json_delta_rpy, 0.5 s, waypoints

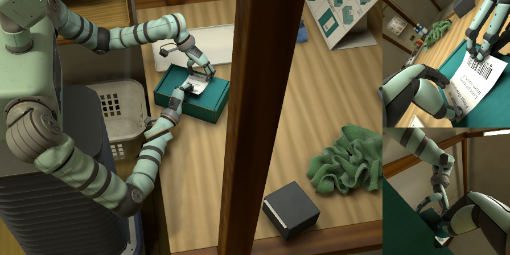R 463 106 896, 61 67 -42, 23 35 91, 0, tips 11 32 105, 15 41 105, 3 43 105. L 514 176 883, 2 -1 -100, -82 58 -2, 49, tips 12 -8 104, 18 -70 106, 4 -70 105. Base. Camera 309 -953 2082, 9 60 -79, 99 -17 -1

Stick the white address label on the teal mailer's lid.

{"right": {"position": {"x": 1.0, "y": 0.3, "z": -0.3}, "rotation": {"roll": -0.1, "pitch": 0.0, "yaw": 0.0}, "grip": 0.19, "thumb": {"thumb_x": 1.5, "thumb_y": -8.4, "thumb_z": -0.7}, "index": {"index_x": 0.8, "index_y": 11.2, "index_z": 0.2}, "middle": {"middle_x": -0.4, "middle_y": 8.8, "middle_z": -0.1}}, "left": {"position": {"x": 0.2, "y": 0.7, "z": -7.1}, "rotation": {"roll": -0.5, "pitch": -0.5, "yaw": 0.0}, "thumb": {"thumb_x": 2.0, "thumb_y": -1.0, "thumb_z": 1.3}, "index": {"index_x": -0.5, "index_y": -0.5, "index_z": 0.0}}, "base": {"forward": -0.1, "left": 0.0, "turn_left": 0.0}}
